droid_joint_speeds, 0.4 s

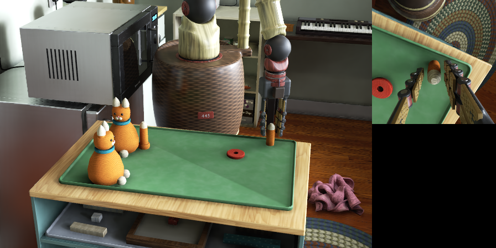R joints -22 14 41 101 -1 25 19, 459 167 882, 0 0 -100, -8 100 0, 40. Torso joints 268. Camera 1997 -322 1628, -90 12 -42, 13 99 0

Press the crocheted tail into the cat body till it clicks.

[0.00, -0.01, 0.00, 0.00, 0.00, 0.00, 0.00, 0.90, 0.000]
